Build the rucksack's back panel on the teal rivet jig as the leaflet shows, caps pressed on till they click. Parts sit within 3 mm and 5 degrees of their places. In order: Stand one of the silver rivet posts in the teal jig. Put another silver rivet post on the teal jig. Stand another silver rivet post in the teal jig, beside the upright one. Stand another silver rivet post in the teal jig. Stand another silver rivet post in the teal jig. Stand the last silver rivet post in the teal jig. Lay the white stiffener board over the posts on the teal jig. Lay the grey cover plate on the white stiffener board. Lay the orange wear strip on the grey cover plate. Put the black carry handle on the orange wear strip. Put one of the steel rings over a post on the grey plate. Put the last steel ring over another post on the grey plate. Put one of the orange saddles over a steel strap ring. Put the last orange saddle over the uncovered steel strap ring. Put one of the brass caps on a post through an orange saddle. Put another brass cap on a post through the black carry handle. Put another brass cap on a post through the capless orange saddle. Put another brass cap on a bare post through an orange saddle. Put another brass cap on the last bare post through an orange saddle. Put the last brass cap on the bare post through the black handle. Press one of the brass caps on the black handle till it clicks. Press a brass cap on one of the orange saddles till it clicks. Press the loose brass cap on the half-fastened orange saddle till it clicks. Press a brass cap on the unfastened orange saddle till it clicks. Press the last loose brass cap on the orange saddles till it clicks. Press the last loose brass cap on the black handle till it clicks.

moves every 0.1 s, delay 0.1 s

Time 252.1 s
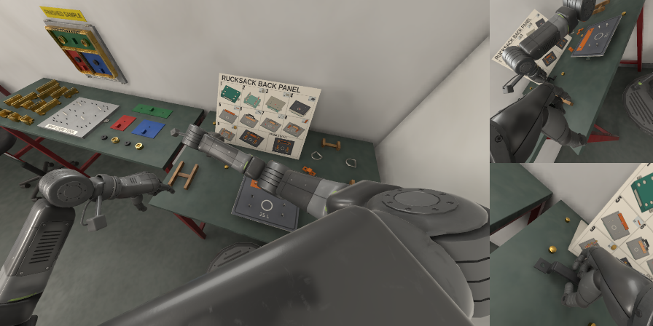C555 R462646368500600499531501595012t517528607i517565608m506544574r490540566l479540560e524604305 L428623297500600500421500438055t515501625i515406626m506456574r490460566l479461559e387602217 E477555

Rt501504500i501495500
Rt500495499i501498498
Rt500497498i501495497m500500498r500500498l500500498
Rt500501498i501493496m500500497r500500497
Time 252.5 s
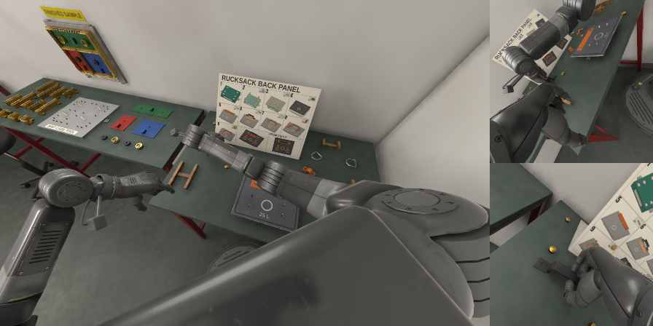C555 R462646368500600499531501595010t517527607i518561608m506544574r490540566l478540560e524604305 L428623297500600500421500438055t515501625i515406626m506456574r490460566l479461559e387602217 E477555

Rt500504498i500495498m500500497r500500497l501500497
Rt500507498i500494499m500500497r500500497
Ri501493498m500500497r500500497l501501498
Rm500500497r500500497l501500498
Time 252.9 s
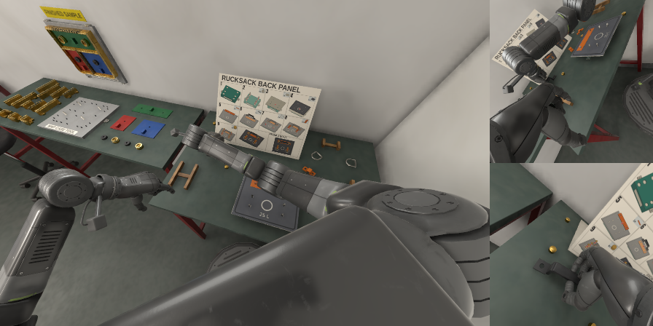C555 R462646368500600499531501595008t518529606i518559608m506544571r490540563l479540557e524604305 L429623297500600500421500438055t515501625i515406626m506456574r490460566l479461559e387602217 E477555

Ri502491496m500500497r500500497l500500498
Rm500500497l500500498
Rm500500497r500501497l500500498
R501495499
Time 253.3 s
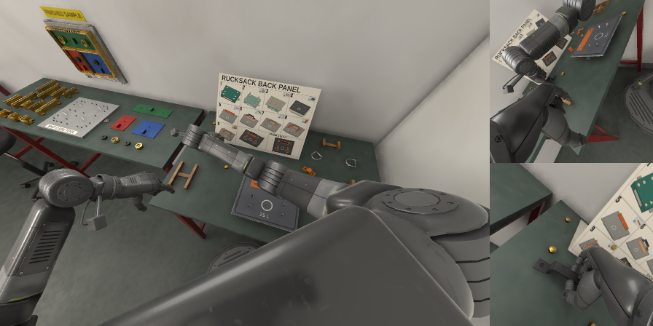C555 R462645368500600499531500595006t518531606i519560609m506544566r490540559l479540554e524604305 L428623297500600500421500438055t515501625i515406626m506456574r490460566l479461559e387602217 E477555

R502491499500499500500i501490495m500501497l500501498
R506485496500493500500
R511483492500486500500r499501499
R517483487500479500500
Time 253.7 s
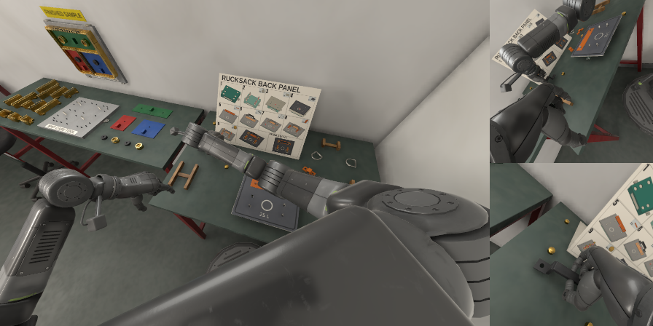C555 R464642367500600500525500597007t518531606i518560609m506545563r491541557l479541552e529606306 L429623297500600500421500438055t515501625i515406626m506456574r490460566l479461559e387602217 E477555

R520486484500474500500e546509504
R522488483500470500500r500501499l500501499
R522490482500469500500
R521491482499470500500
